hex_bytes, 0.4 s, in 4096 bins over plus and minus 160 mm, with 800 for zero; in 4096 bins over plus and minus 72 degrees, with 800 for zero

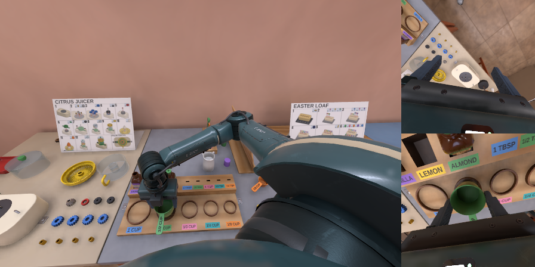R -131 492 223, -1 100 -2, 100 1 3, 68. L -505 163 3, 1 100 -1, -77 0 -64, 110. Base. Head -40 38. Camera 565, 0 61 79, 100 0 0

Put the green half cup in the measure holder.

7FD7F886A8047FC7FC775800800800800800800000800800800800800
